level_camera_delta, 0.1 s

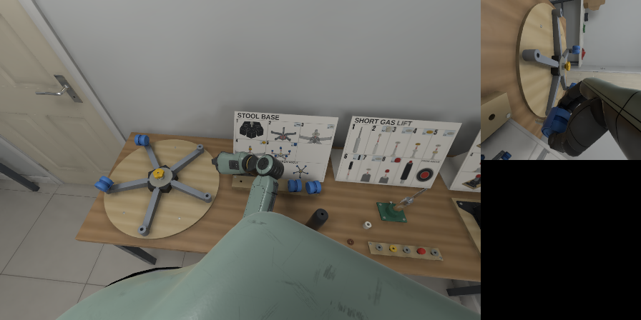R -48 728 520, -9 65 76, -99 1 -13, 41, tips 19 25 148, 31 84 150, 9 85 150, -14 52 68. Base. Head -61 54. Camera 1625, 0 81 58, 100 0 0

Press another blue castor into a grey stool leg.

R459498534503491501486t503532491i498484495m499483494r500499501 B500500500
